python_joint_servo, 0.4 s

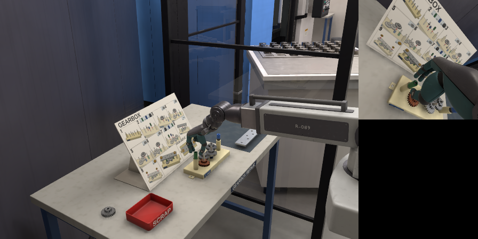R joints 4 83 43 -3 -45 1, 682 -38 111, 1 -4 -100, 100 -8 2, 27, tips 15 26 122, 24 69 123, 7 69 122, -9 32 78, -18 32 70. Torso joints 711. Base. Camera 22 999 778, 53 -75 -39, -82 -57 -3
arm.servo_j([0.071, 1.453, 0.043, -0.049, -0.791, 0.022])
arm.gripper.move(0.027)
arm.move_thumb(0.015, 0.026, 0.122)
arm.move_index(0.024, 0.069, 0.123)
arm.move_middle(0.007, 0.069, 0.122)
arm.move_ring(-0.009, 0.032, 0.078)
arm.move_little(-0.018, 0.032, 0.070)
torso.move(0.711)
base.move(0.000, 0.000, 0.000)

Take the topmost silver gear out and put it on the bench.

arm.servo_j([0.155, 1.535, 0.050, -0.016, -0.878, -0.008])
arm.move_ring(-0.009, 0.031, 0.077)
arm.move_little(-0.018, 0.032, 0.071)
